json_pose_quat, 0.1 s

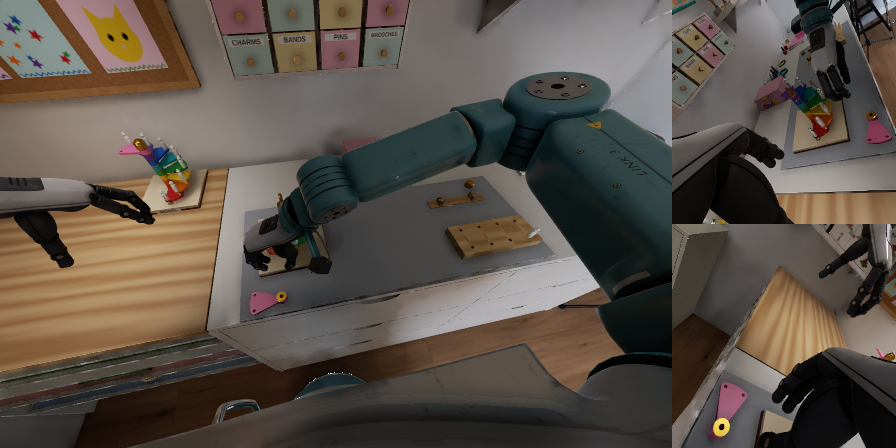R 366 55 135, 0 0 -100, 31 95 0, 31, tips 15 24 124, 24 70 125, 6 70 125. L 416 304 231, 0 0 -100, -58 82 0, 96, tips 15 12 123, 21 -106 124, 4 -106 125. Base. Head -12 52. Camera 131 -15 537, 60 -13 -79, -21 -98 0
{"right": {"position": [0.366, 0.055, 0.135], "rotation": [0.002, 0.157, 0.988, 0.002], "gripper": 0.031, "thumb": [0.015, 0.024, 0.124], "index": [0.024, 0.070, 0.125], "middle": [0.006, 0.070, 0.125]}, "left": {"position": [0.416, 0.304, 0.231], "rotation": [0.002, -0.302, 0.953, 0.000], "gripper": 0.096, "thumb": [0.015, 0.012, 0.123], "index": [0.021, -0.106, 0.124], "middle": [0.004, -0.106, 0.125]}, "base": [0.000, 0.000, 0.000], "head": [-0.209, 0.906]}

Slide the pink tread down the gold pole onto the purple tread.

{"right": {"position": [0.350, 0.064, 0.096], "rotation": [0.001, 0.113, 0.994, -0.003], "gripper": 0.032}, "head": [-0.208, 0.905]}
